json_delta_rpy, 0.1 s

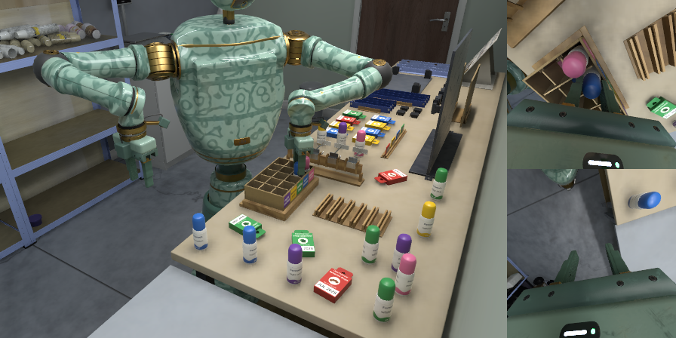R 410 -369 187, 0 1 -100, 86 51 0, 51. L 363 113 92, 0 0 -100, 99 -14 0, 31. Base. Camera 1355 -420 697, -82 31 -48, 37 93 -2

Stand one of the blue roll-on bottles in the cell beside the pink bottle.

{"left": {"position": {"x": 0.3, "y": -0.2, "z": -0.3}, "rotation": {"roll": 0.0, "pitch": -0.1, "yaw": 0.5}, "grip": 0.45}}
